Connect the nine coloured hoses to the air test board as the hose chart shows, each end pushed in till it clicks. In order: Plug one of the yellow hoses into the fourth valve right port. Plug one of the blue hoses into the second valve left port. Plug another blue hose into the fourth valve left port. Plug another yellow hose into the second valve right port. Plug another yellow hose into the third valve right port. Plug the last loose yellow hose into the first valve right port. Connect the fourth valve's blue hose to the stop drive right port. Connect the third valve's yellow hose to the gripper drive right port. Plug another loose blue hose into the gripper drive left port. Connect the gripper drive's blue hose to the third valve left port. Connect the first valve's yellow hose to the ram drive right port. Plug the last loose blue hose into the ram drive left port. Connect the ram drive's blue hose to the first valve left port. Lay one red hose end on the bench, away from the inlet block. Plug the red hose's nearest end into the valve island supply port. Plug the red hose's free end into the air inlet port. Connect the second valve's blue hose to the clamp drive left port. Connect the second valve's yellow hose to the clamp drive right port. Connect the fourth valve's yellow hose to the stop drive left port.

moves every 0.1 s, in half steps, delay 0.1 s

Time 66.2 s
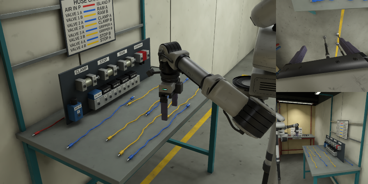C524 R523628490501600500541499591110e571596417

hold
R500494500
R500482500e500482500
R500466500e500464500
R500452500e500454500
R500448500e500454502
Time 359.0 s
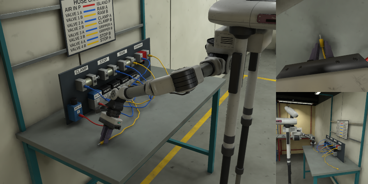C524 R449690535464587465430500572012e538603509

hold
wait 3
R500480502500504500500
R499460504500510500500
R498438508500522500500
R499424514500530500500e529446490
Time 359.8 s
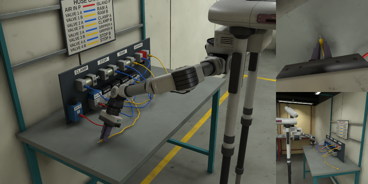C524 R449684536462587467434500575012e541599507

R501418523500536500500
R501418531500538500500
R501422539500538500500
R501426548500536500500e516462502
R501432556500536500500e511464505
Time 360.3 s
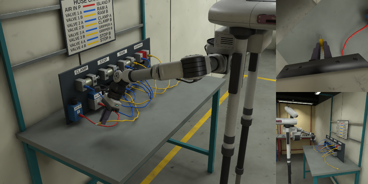C524 R449663544454587481462500593012e548587506

R500436562500536500500e506488499
R501442566500536500500e501512496
R500448570500536500500
R501454574500538500500
R500456578500538500500
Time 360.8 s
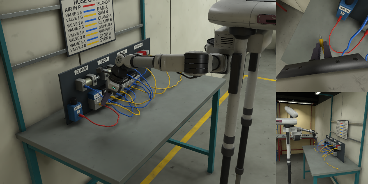C524 R449647562450587497495500600012e548586507

R499464582500536500500e475494517
R499470584500536500500e471496520
R496476585500538500500e466502523
R494482587500538500500e463508524
R491490588500536500500e458512529
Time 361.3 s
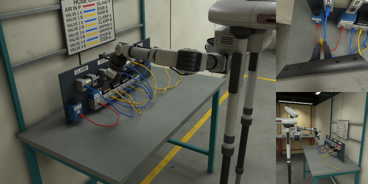C524 R448639584452587514529501596012e540586512

R490498588500536500500e456516531
R486508579500534498500e456522531
R481514565502528500500e458526531
R481520547502518500500e467522525
R483520529500510500500
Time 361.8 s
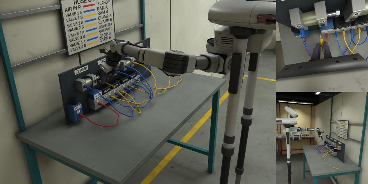C524 R445640604458587528555500583012e528591520

R489512514
hold
hold
hold
hold
hold
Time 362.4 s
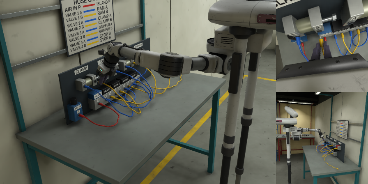C524 R443642607459587528558500582012e527592522

hold
R497500503
R492500506
R490500508
R490500508
R490500506
R490500506
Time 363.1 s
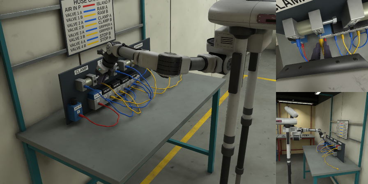C524 R441642608459587528558500582012e525592524

hold
hold
hold
R488500507
R480500514
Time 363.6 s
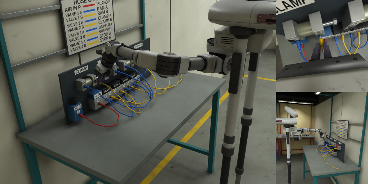C524 R440642609460587528558500582012e524593525

R475500517
R475500517
R478500515
hold
R488498507
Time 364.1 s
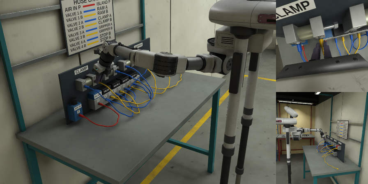C524 R438642611461588527557500582012e521593528

R493498503
R498498501e508494492
R500498498
hold
hold
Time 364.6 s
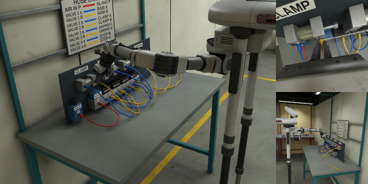C524 R438642611460587528558500582012e523593527

hold
hold
R502498500500500500514
hold
hold
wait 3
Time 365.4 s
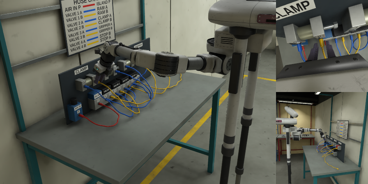C524 R438642611460587528558500582026e523593527

R507490497
R520470494
R537452500
R556442515e524460487
R572444533e522452495
R580454552500500500500e514460503
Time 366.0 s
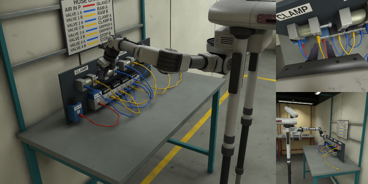C524 R447632612459587529558500582026e527585524

R582466562e498488510
R580474570500500500500e487494520
R579482576e481490528
R578488580e468504538
R576494580
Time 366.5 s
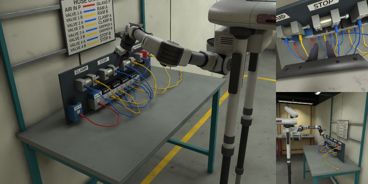C524 R469624630459587528557500582026e524582530

R573500581
R573500583e461504563
R574502585e459508570
R572506585502504500500e466496574
R571510584500508500500e474484576
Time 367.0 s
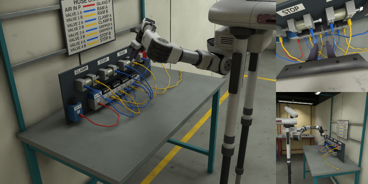C524 R488624652459587528558500582026e514581547

R572512585500514500500e476490576
R570512586500520500500
R570514588500524500500e468532583
R570516588502524499500
R570520588502524499500
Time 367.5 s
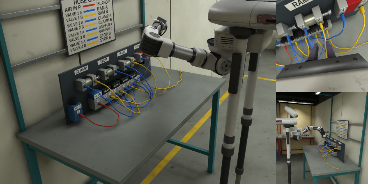C524 R507628675464587534570501572026e507584569

R568520586500524500500
R568522586500524500500e496506587
R568524586500524500500e502506589
R568526586500524500500e506510590
R568528588502524500500e508516588
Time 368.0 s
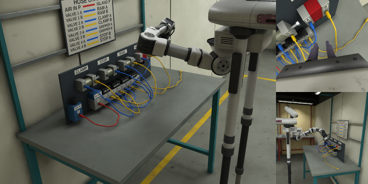C524 R525633698473587541584500555026e507587593

R566530587502524500500e512520587
R566532585500524500500e517522586
R564534585500524500500e521526585
R564536585502524500500e524530582
R563540583502524499500e529530579
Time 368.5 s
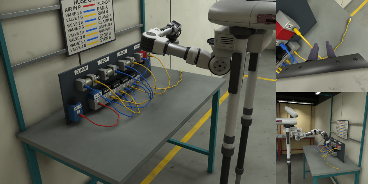C524 R543642721482587546593501536026e511593616

R563542583500524498500e533530578
R561544582500524500500e537534577
R561550582502522500500e540538573
R557556579502522500500e543544570
R554558576500524500500e546542564
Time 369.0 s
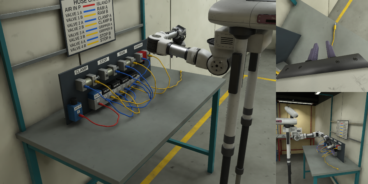C524 R559654743492587549599500515026e522602636

R551566570500524500500e547548560
R548572565502524500500e547552554
R541574555502522499500e543546545
R529576542500518498500
R518564529502514500500
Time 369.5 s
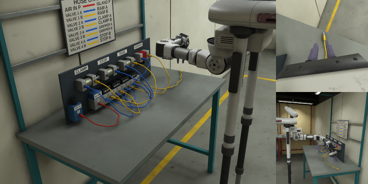C524 R572672760503587549600500494026e534615649

R509552514502510500500
R503536503500506500500
R500516500
hold
hold
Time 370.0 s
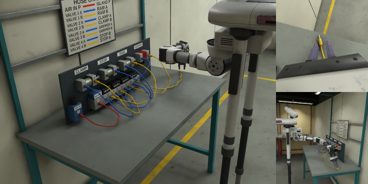C524 R574682763506587549599500488026e536620651

R498500500
hold
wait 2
R496508507
R490516514500502500500
R493526513
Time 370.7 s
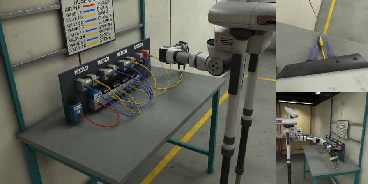C524 R573684764506587549599500487026e537621651

R496532507
R499530504
R500522502
hold
hold
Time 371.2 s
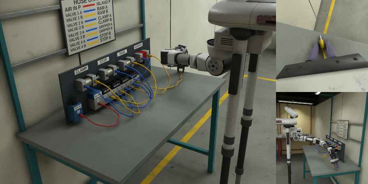C524 R572690765506587549599500487026e538625652

hold
R500502500500500500474
hold
hold
hold
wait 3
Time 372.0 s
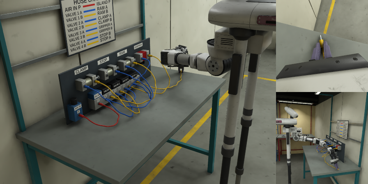C524 R572690765506587549599500487012e538625652

hold
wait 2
R496478499500496500500
R495452497500492500500e490468498
R490424489500486500500e482452490
R485410478500480500500e475444484
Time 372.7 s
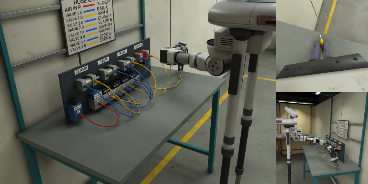C524 R571681764504587550600500493012e536620651

R473406465500476500500e465440473
R463410454500474500500e461438464
R456414444500474500500
R450424435500474500500
R445434429498472500500
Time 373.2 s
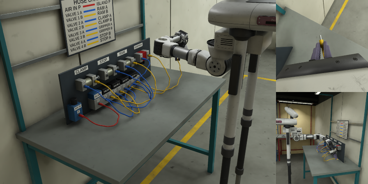C524 R561658751492586550599500516012e525605641

R442442425498472500500e458456441
R440448422500474500500e458454433
R437452417500474500500e461458429
R436460415498472500500e464466426
R436464415498472500500e468472427
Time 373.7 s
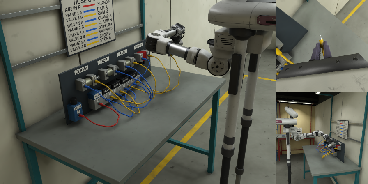C524 R545645730480586546592500539012e515594623

R434468415498474500500e469474421
R432474412500474500500e474472418
R432476412500474500500e477480416
R432480412498474500500e480484417
R432482412498472500500e485484416
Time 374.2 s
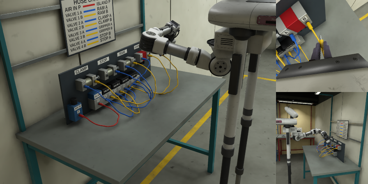C524 R528638707470586540580500560012e508588601

R430484412500472500500e490484413
R430486412500474500500e494488414
R430490412498474500500e497492417
R432492412498474500500e501494418
R430492412500476500500e504500415
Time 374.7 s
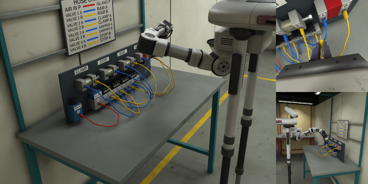C524 R510634684461587532563500578012e506586578

R430494414500484500500e507504409
R432498414e512510406
R432500414e516516405
R430502414e520522408
R429502416e523524411
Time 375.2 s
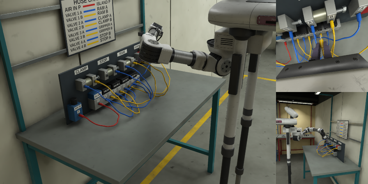C524 R491634661459587529557499582012e510589553

R429506418e525524420
R427508417e528524426
R427510419e528526435
R426514421e525530444
R427518425e524530452
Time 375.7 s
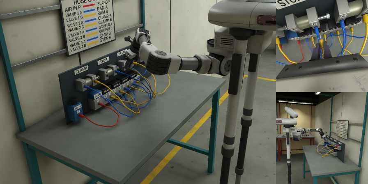C524 R472636639460587529558499582012e517596534

R433520437e518524465
R442522451e511522480
R454522471498500501500e504514491
R464522485
R478514497
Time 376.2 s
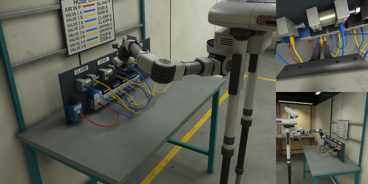C524 R458642628459587529558500582012e519602529

hold
hold
hold
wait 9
R495502503
R490504508
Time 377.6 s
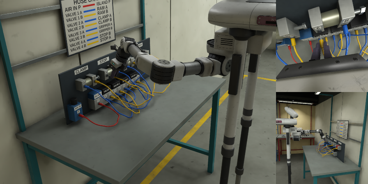C524 R457642628459587528557500582012e519602529

R488504509
R489502510
R490500506
R493500504
R495500505
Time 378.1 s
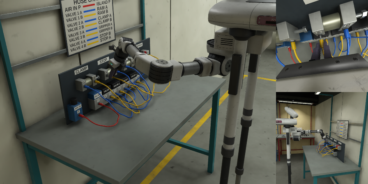C524 R454643630459587528557500582012e517603532

hold
hold
R498500501
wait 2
R490500508
R480500514
R475500517
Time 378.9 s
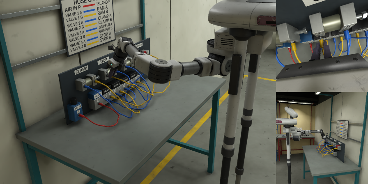C524 R453643631460587528557500582012e516603534

R478500515
R478500515
R486500509
R490500506
R495500503
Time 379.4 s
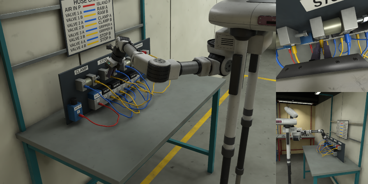C524 R451643632460588527557500582012e515603535

R500500500e507496489
R502500499
hold
hold
R502498499500500500514
hold
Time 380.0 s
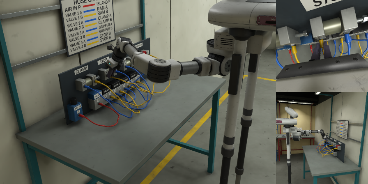C524 R451643632459587528557500582012e516602534

hold
hold
R502498499
R510486494
R520470484
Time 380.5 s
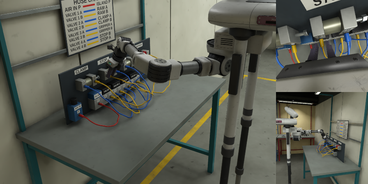C524 R453642631459587528557500582026e516602533

R540452470
R557444460e538470453
R571444453e545472447
R580446449500500498540e553476443
R585450446500500498540e559478442
